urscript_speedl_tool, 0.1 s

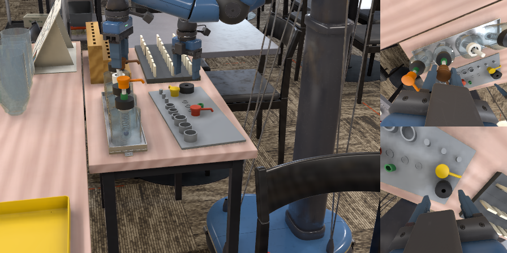R -8 619 1740, 0 100 0, -78 0 62, 71. L -198 482 1447, 0 100 0, 32 0 95, 33. Base. Camera 697, 0 43 90, 100 -1 0

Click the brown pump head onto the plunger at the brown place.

speedl(in_tool([-0.001, 0.000, 0.016, 0.00, 0.00, 0.00]), a=5) # right
rq_move(63) # right
speedl(in_tool([0.001, -0.001, 0.017, 0.00, 0.00, 0.00]), a=5) # left
rq_move(190) # left
set_base([0.000, 0.000, 0.00])
